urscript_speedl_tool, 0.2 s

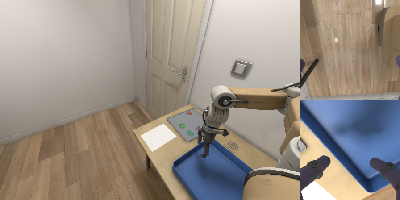R 262 536 336, 0 100 0, -14 0 -99, 56, tips 0 -36 146, 0 36 147. L -592 336 -293, 0 100 0, 87 0 50, 126, tips 0 75 146, 0 -74 147. Base. Head -30 35. Camera 675, 0 58 82, 100 0 0

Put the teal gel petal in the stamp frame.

speedl(in_tool([0.000, 0.000, 0.001, 0.00, 0.00, 0.00]), a=5) # right
rq_move(142) # right
set_thumb([0.000, 0.000, 0.000]) # right
set_index([0.000, 0.000, 0.000]) # right
speedl(in_tool([0.000, 0.000, 0.000, 0.00, 0.00, 0.00]), a=5) # left
rq_move(0) # left
set_thumb([0.000, 0.000, 0.000]) # left
set_index([0.000, 0.000, 0.000]) # left
set_base([0.118, 0.020, 0.06])
set_head([0.00, 0.00])
